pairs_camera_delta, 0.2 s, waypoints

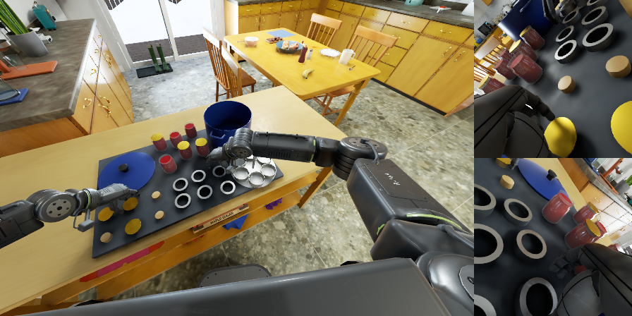R -73 41 645, 0 62 79, -91 -32 26, 66, tips 13 0 105, 20 78 106, 5 79 105, -8 33 56, -18 33 50. L -377 159 571, 1 61 79, -54 67 -51, 35, tips 13 -6 105, 13 -71 105, 5 -37 62, -8 -34 55, -18 -33 50. Base. Camera 583, 0 -62 -79

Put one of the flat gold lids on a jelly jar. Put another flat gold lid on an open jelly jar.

R: position x=+0 y=+0 z=+0 grip=-1 thumb thumb_x=+0 thumb_y=+0 thumb_z=+0 index index_x=+0 index_y=+0 index_z=+0 middle middle_x=+0 middle_y=+1 middle_z=+0 ring ring_x=+0 ring_y=+0 ring_z=+0 little little_x=+0 little_y=+0 little_z=+0 | L: position x=+0 y=+1 z=+1 grip=-2 thumb thumb_x=+0 thumb_y=-1 thumb_z=+0 index index_x=+0 index_y=+2 index_z=+0 middle middle_x=+0 middle_y=+0 middle_z=-1 ring ring_x=-1 ring_y=+0 ring_z=+0 little little_x=+0 little_y=+0 little_z=-1 | base forward=+0 left=+0 turn_left=+0.0
